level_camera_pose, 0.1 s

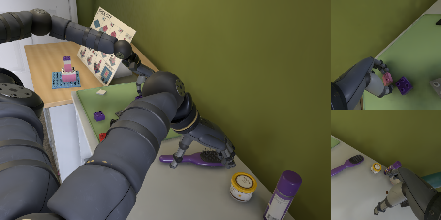R 114 441 465, 0 100 0, 96 0 28, 96, tips 15 -12 123, 21 106 124, 4 106 125, -13 107 122, -28 104 102. L -24 621 1048, 0 100 0, -95 0 -33, 42, tips 15 -19 124, 24 -75 125, 6 -75 125, -10 -40 66, -22 -39 60. Base. Camera 1492, 5 56 83, 100 -9 0
R528610366500600500596500528096t500500500i500500500m500500500r500500500l500500500 L494655512500600500405500467042t500500500i500500500m500500500r500500500l500500500 B500500500

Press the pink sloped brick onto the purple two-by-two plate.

L494655512500600500405500467034t500496500i500504500m500504500
